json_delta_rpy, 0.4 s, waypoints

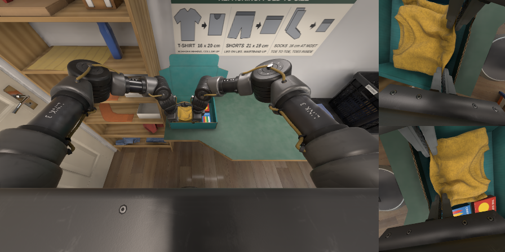R 584 -26 69, 17 14 -98, 99 0 17, 5. L 584 80 68, 17 -14 -98, -99 0 -17, 5. Base. Head 0 57. Camera 120 0 713, 54 0 -84, 0 -100 0

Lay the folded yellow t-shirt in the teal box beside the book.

{"right": {"position": {"x": 0.5, "y": -0.2, "z": -2.1}, "rotation": {"roll": 0.0, "pitch": 0.1, "yaw": 0.0}, "grip": 0.18}, "left": {"position": {"x": 0.3, "y": 0.0, "z": -1.2}, "rotation": {"roll": 0.0, "pitch": 0.1, "yaw": 0.0}, "grip": 0.18}}
